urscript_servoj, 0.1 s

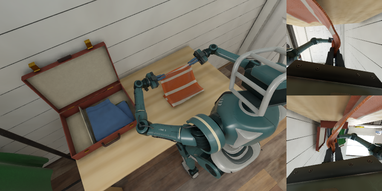R joints 56 44 -55 75 143 -68 81, 538 -131 157, 1 98 -17, -96 -4 -28, 6. L joints 58 41 -56 73 141 -67 81, 543 107 158, 0 -99 -17, 96 -5 28, 6. Torso joints 331. Base. Camera -37 514 1006, 51 -20 -84, -49 -87 -9
servoj([0.9856, 0.7740, -0.9638, 1.3033, 2.4947, -1.1804, 1.4079]) # right
rq_move(240) # right
servoj([1.0039, 0.7125, -0.9722, 1.2800, 2.4690, -1.1672, 1.4196]) # left
rq_move(241) # left
set_torso([0.331])
set_base([0.000, 0.000, 0.0000])

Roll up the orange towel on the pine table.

servoj([0.9351, 0.7572, -0.8952, 1.3019, 2.4749, -1.1985, 1.1658]) # right
rq_move(246) # right
servoj([0.9538, 0.7038, -0.9104, 1.2886, 2.4520, -1.1772, 1.1800]) # left
rq_move(245) # left
set_base([0.000, 0.000, 0.0001])
